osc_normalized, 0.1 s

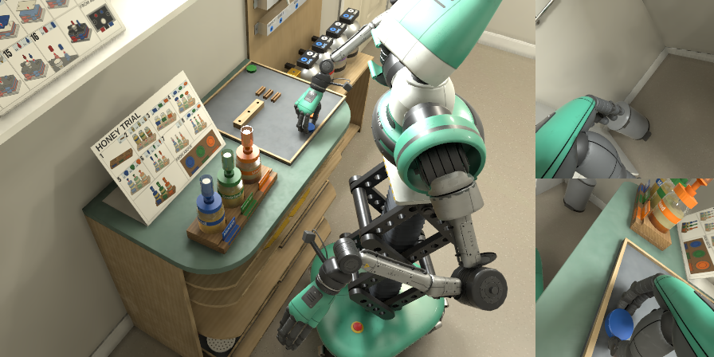R 241 -372 823, 0 0 -100, 68 73 0, 35, tips 15 21 124, 24 72 125, 6 72 125, -10 42 56, -22 42 51. L 350 455 970, -1 1 -100, -82 -57 0, 96, tips 15 12 123, 21 -106 124, 4 -106 125, -12 -107 122, -28 -104 102. Base. Camera 448 1001 2083, -3 -67 -74, -100 5 -1

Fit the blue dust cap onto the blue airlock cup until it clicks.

[0.004, 0.005, 0.058, 0.000, 0.000, 0.000, 0.57, 0.000, 0.000, 0.000, 0.000, 0.000, 0.000, 0.000, 0.000, 0.000, 0.000, 0.000, 0.000, 0.000, 0.000, 0.000, 0.000, 0.000, 0.000, 0.000, 0.000, 0.000, -1.00, 0.000, 0.000, 0.000, 0.000, 0.000, 0.000, 0.000, 0.000, 0.000, 0.000, 0.000, 0.000, 0.000, 0.000, 0.000, 0.000, 0.000, 0.000]
